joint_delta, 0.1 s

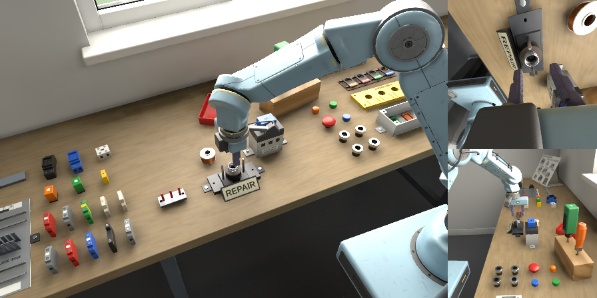R joints -34 32 23 95 -33 66 -49, 396 405 94, 0 0 -100, 100 6 0, 41. Torso joints 398. Base. Camera -157 584 727, 68 -19 -71, -32 -95 -6

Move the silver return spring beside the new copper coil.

R498509498504500486508500 B500500500
